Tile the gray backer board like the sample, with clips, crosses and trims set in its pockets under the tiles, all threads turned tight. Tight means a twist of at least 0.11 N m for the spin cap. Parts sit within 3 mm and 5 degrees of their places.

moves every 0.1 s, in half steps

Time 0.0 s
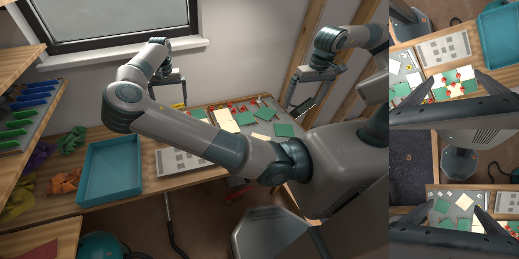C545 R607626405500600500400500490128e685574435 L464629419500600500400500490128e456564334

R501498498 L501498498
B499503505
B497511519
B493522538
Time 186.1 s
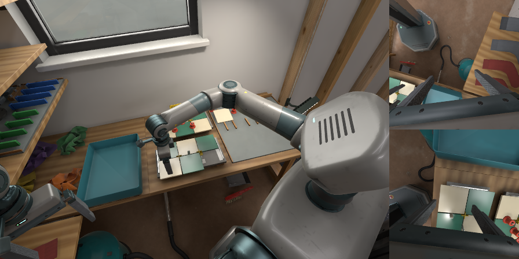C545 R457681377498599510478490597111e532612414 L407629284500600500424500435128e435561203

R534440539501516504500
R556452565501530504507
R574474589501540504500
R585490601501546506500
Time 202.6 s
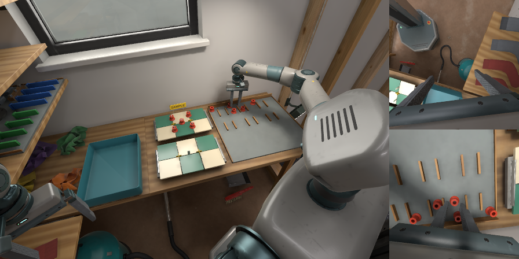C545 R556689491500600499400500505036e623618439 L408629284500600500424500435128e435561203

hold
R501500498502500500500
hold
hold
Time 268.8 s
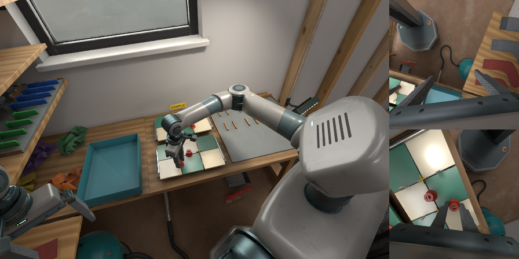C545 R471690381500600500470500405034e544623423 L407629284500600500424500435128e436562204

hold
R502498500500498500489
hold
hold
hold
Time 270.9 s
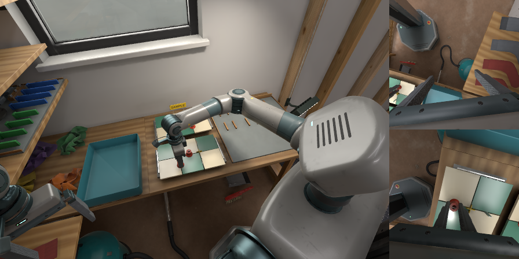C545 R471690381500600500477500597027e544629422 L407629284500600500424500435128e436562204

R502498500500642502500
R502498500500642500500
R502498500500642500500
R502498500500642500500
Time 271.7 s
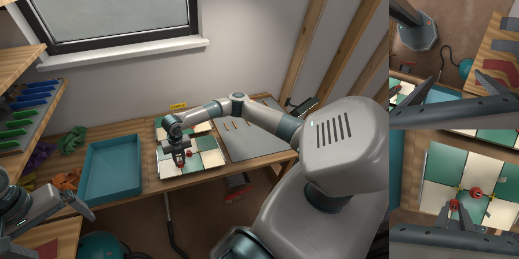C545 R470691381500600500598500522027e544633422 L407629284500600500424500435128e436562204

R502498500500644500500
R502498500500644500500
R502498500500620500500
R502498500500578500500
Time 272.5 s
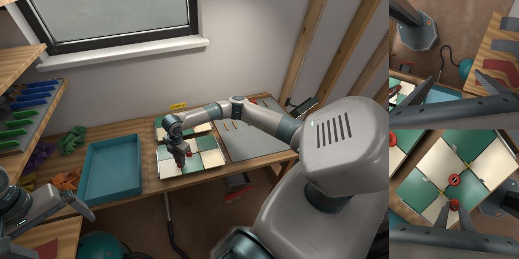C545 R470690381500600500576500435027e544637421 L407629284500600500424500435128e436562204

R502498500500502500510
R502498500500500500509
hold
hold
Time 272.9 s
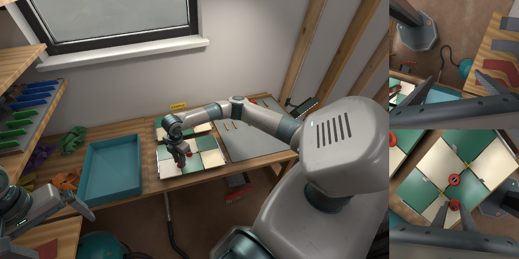C545 R470690381500600500576500435036e544637421 L407629284500600500424500435128e436562204

R504494499
R504470499
R505440503e497450507
R516408515500494500500e508414519
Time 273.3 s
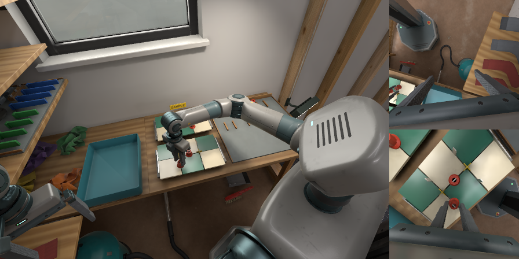C545 R471685381500600500576500435036e544635421 L407629284500600500424500435128e436562204

R530394530500486500500e528384530
R556416555500472500500e555404543
R576448579500462500500e589440553
R592482593500454500500
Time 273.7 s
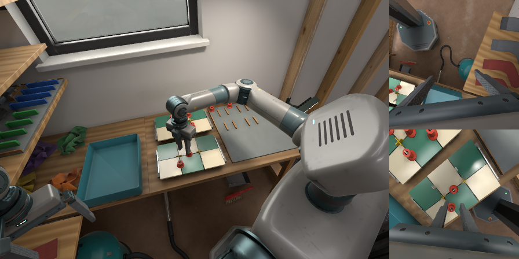C545 R479673390500600500585500447036e551619427 L408629284500600500424500435128e435561203

R596496601500450500500
R598502602500448500500
R598504602500448500500
R598504602500450500500
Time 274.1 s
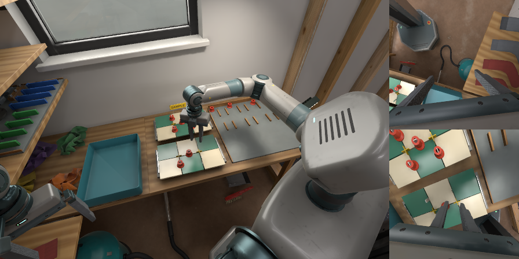C545 R492673404500600500595500470036e570619436 L408629284500600500424500435128e435561203

R598504600500450500500
R598504602500450500500
R598504602502448500500
R598504602502448500500
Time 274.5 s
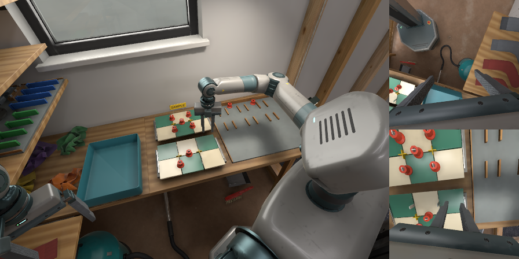C545 R509674423499600500600501502036e590620440 L408629284500600500424500435128e435561203

R598504600502448500500
R598504602500450498500
R598504602500450498500
R598504602500450500500
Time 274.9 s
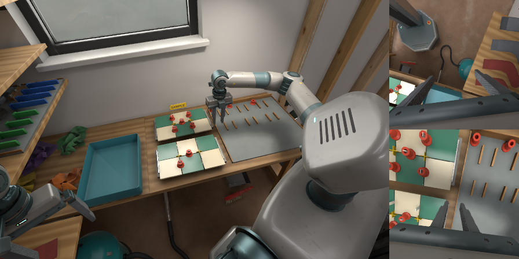C545 R525675439500600499596500529036e607620440 L408629284500600500424500435128e435561203

R598504600502448500500
R598504600502448500500
R598502600502448500500
R598502602500448500500
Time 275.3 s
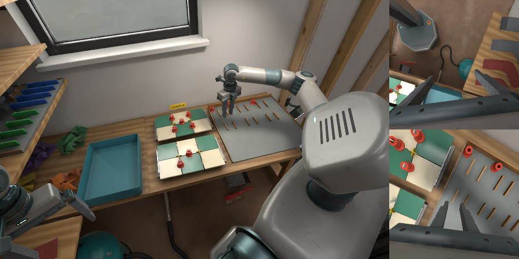C545 R538676454500600500585500552036e621620439 L408629284500600500424500435128e435561203

R596504603500448500500
R596504603500448500500
R596504601502448500500
R598504600502450500500
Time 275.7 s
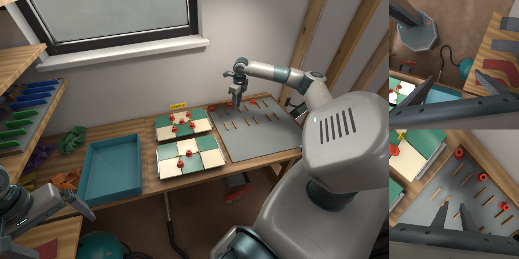C545 R553677470500600499567501574036e631620437 L408629284500600500424500435128e435561203

R598504600502448501500
R598504600502448501500
R598504600502448500500
R598504600502448500500
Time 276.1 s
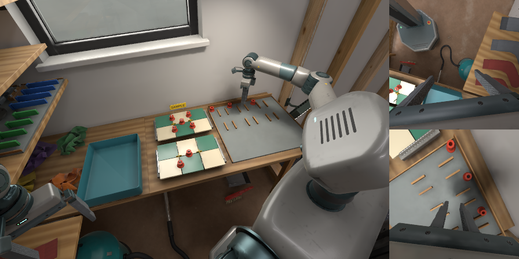C545 R571678489500600499540501592036e636620435 L408629284500600500424500435128e435561203

R596504601502448500500
R596504601502448500500
R593506599502450500500
R584526587502456500500
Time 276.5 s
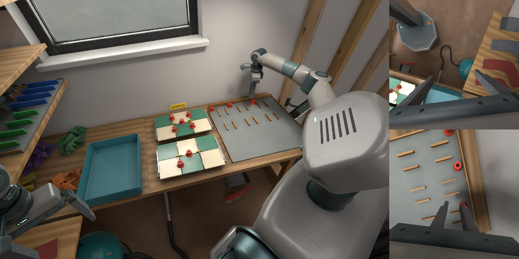C545 R586679505499600499513501599036e635619436 L408629284500600500424500435128e435561203

R568548572502462500500
R546560549
R524558525501486498500
R508540508
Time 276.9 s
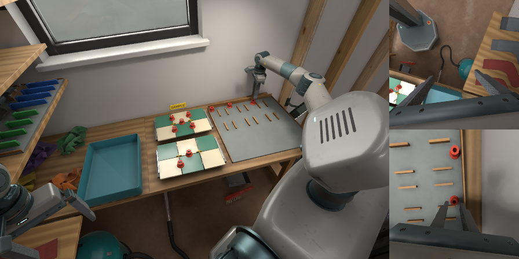C545 R593688513500600499499501600036e630622437 L408629284500600500424500435128e435561203

hold
hold
hold
hold
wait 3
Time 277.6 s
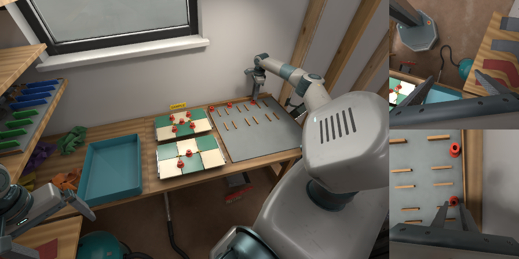C545 R593690513500600499499501600036e630623437 L408629284500600500424500435128e435561203

R499498496
hold
R499498496
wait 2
R501518498502498501500
R501536498
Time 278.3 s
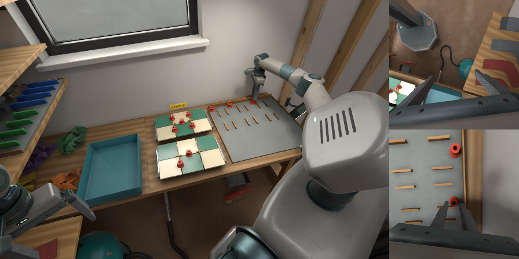C545 R593690513500600499499501600036e630623437 L408629284500600500424500435128e435561203

R501550498
R501548498
R500534498
hold
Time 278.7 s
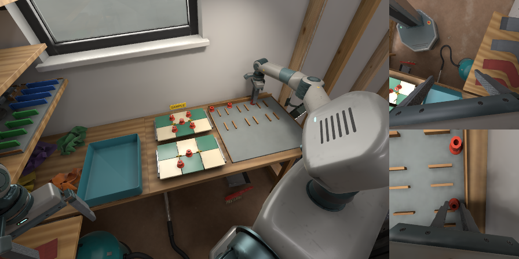C545 R593698513500600500498500600036e631626436 L408629284500600500424500435128e435561203

hold
R501498498500500500464
hold
hold
hold
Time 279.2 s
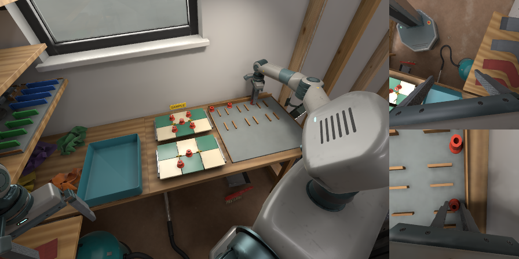C545 R593699513500600500498500600036e631627436 L408629284500600500424500435128e435561203

hold
hold
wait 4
R500470498
R500440498
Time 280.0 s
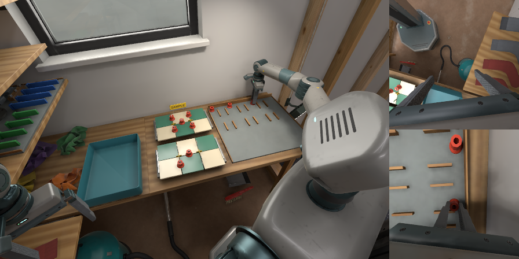C545 R593699513500600500498500600026e631626436 L408629284500600500424500435128e435561203

R499400496e503452503
R496380491500498500500
R473380473500486500500
R445400451500474500500
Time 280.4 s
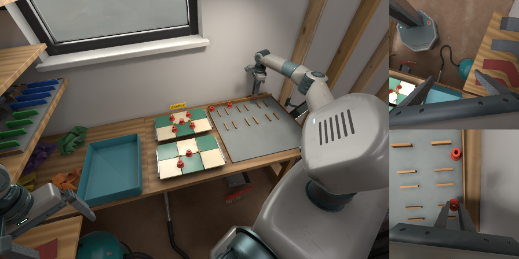C545 R592682512499600501496499600026e632619437 L408629284500600500424500435128e435562203

R420436430500462500500
R405468418500456500500
R397486411498452500500
R392496408498452500500
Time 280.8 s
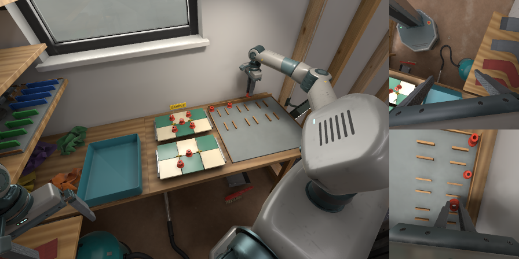C545 R578674501500600501474499597026e634617436 L408629284500600500424500435128e435561204

R392498408498450500500
R392498408498450500500
R392498408498450500500
R392498408498450500500
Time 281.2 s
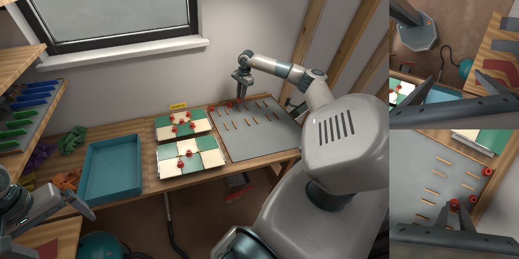C545 R561674486500600501448499586026e630617437 L408629284500600500424500435128e435561204

R392500408498450500500
R392500408500450500500
R392498408500450500500e435500511
R392498408500450500500e429498511
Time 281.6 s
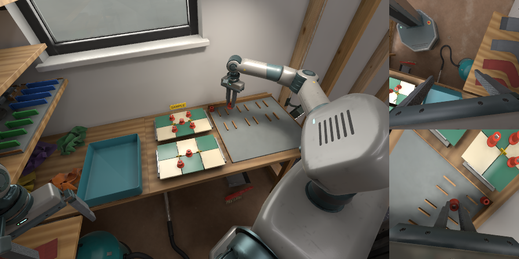C545 R545674474500600501429500571026e621618439 L408629284500600500424500435128e435561204

R392498408498450500500e422494510
R392498408498450500500e415500508
R393498410498452500500
R393496410500452502500
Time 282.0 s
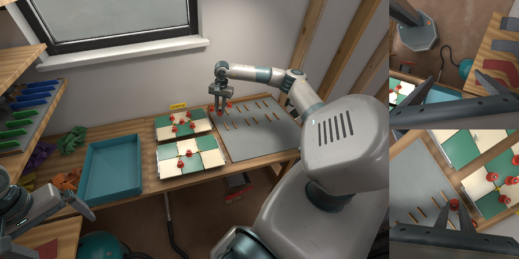C545 R525674457500600500411500545026e608618441 L408629284500600500424500435128e435562204

R393498410500450502500
R392498408500450502500
R393498410500450500500
R395498410500450500500
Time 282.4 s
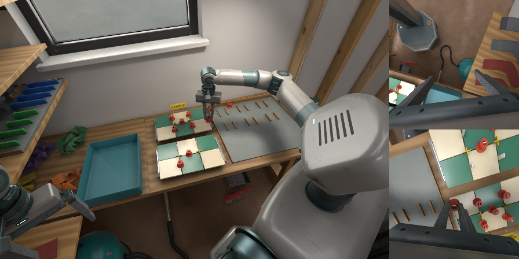C545 R508674443500600501402500519026e592618440 L408629284500600500424500435128e435561203

R395498410500450500500
R395498410500450500500
R393498410500452500500
R393498410500452502500
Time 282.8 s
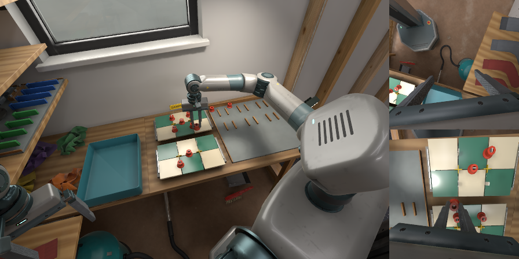C545 R490674428501600501400501491026e574618437 L407629284500600500424500435128e435561203

R393498410499450502500
R395500412499450502500
R402506416500452500500
R412514424500458500500
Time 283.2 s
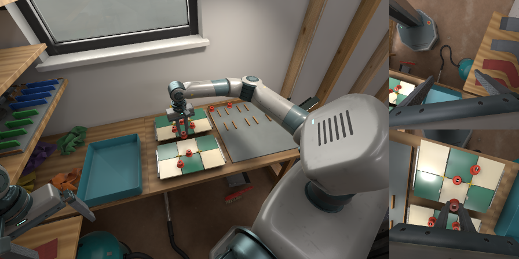C545 R473674414500600500407500464026e556618430 L407629284500600500424500435128e435561203

R438526445500472502500
R466534469500484502500
R489530488
R499516496
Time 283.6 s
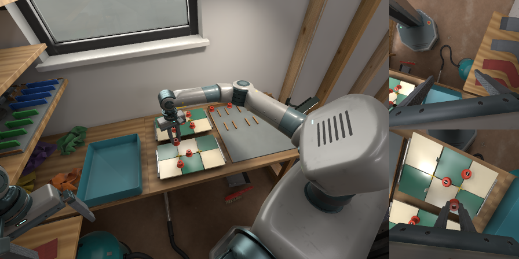C545 R465679407500600500412500453026e548620425 L407629284500600500424500435128e435561203

hold
hold
hold
hold
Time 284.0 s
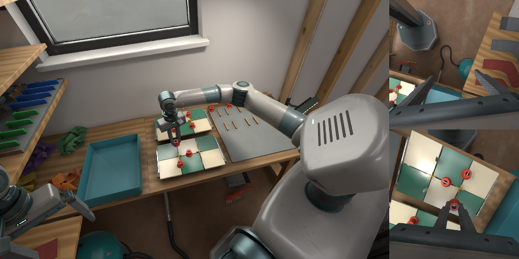C545 R464680407500600500412500452026e547620425 L407629284500600500424500435128e435561203

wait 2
R505498503
hold
R505498503
hold
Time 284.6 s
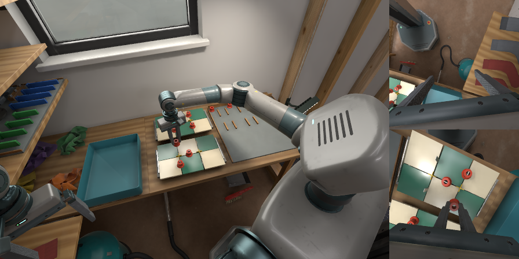C545 R465680407500600500412500453026e548620425 L407629284500600500424500435128e435561203

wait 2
R502504501
R502512501
R502526501
R502536500
